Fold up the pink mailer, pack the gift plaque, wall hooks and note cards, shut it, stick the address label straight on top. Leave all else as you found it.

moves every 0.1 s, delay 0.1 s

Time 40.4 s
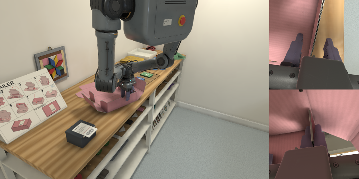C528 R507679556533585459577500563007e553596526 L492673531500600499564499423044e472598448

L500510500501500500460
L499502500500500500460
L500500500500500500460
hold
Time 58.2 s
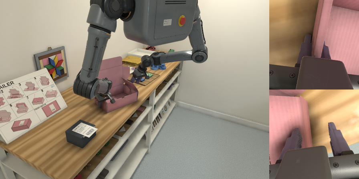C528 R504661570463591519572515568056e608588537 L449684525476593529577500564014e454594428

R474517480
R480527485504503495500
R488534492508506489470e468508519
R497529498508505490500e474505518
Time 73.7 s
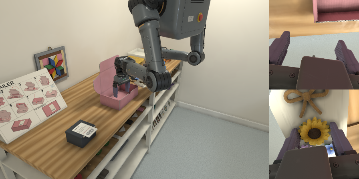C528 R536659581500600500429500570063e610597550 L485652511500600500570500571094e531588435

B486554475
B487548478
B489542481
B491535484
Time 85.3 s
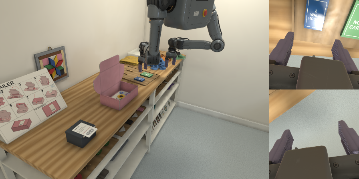C528 R590652650500600500576500565094e667589605 L527660636500600500558500581080e537598548

L487546510
L490545507
L494535503
L498523501
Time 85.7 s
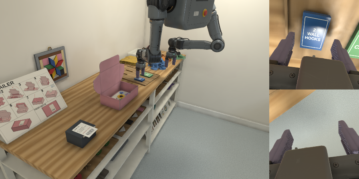C528 R590652650500600500576500565094e667589605 L522680639500600499557500582076e539597556

L500511500
hold
L500501499
L500501499500500500460
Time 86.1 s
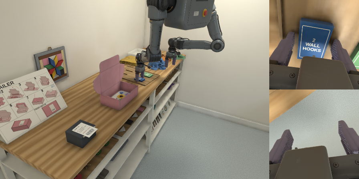C528 R590652650500600500576500565094e667589605 L522684639500600500557500582076e539597557

L500500500500500500460
L500500500500500500460
hold
L500500500500500500460
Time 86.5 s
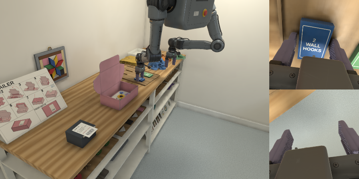C528 R590652650500600500576500565094e667589605 L522684639500600500557500582055e539597557

L500500500500500500490
L500500500500500500490
L500500500500500500490
L500500500500500500490
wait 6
L499500501
hold
hold
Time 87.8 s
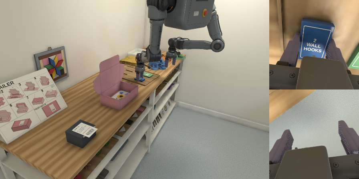C528 R590652650500600500576500565094e667589605 L521684640500600500557500582052e539597557

hold
L500485500
L500470500
L500460498
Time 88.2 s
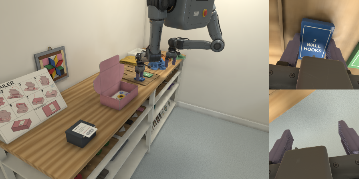C528 R590652650500600500576500565094e667589605 L521679640500600500557500582052e538598554

L499455494500501500500
L497461480500503500500
R497501501 L495472465499505500500
R481503505500496500500 L493482455499506500500
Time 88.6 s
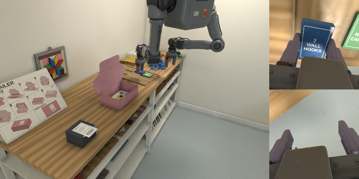C528 R590652650500600500576500565094e667589605 L521663636500600501559499581052e537598547

R464506512500493500500 L492488453500506500500
R456507515500492500500 L491491451499507500500
R456507514500492500500 L492492451499507500500
R456507515500492500500 L492492451500507500500
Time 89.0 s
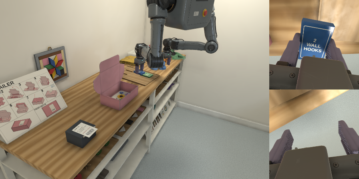C528 R575655654500600500569500572094e652596615 L518657612500600500567500574052e541596522

R456506515500492500500 L492491451500507500500
R456506514500491500500 L492491451499507500500
R458506514500492500500 L493492455499506500500
R466505511500494501500 L495495473
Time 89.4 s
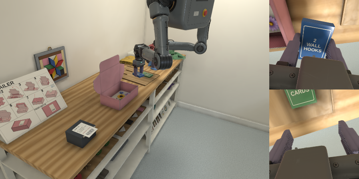C528 R557657659501600500561500580094e638598621 L516653593500600500574500567052e549591509

R476504508500495501500 L499499491500501500500
R488502505 L500500500
R496500502
hold
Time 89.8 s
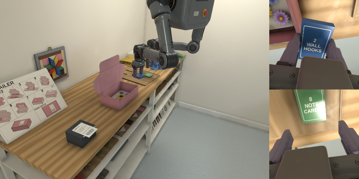C528 R546659662500600500555500584094e627598624 L515652586500600500576500565052e554588505

hold
R493519505500501500500
R486539509500502500500
R486547509
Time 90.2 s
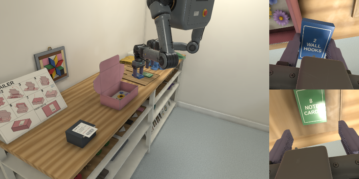C528 R545662663500600500555500583094e625598624 L515652586500600500576500565052e554588505

R490545507500501500500
R496535504
R498523501
R501512500
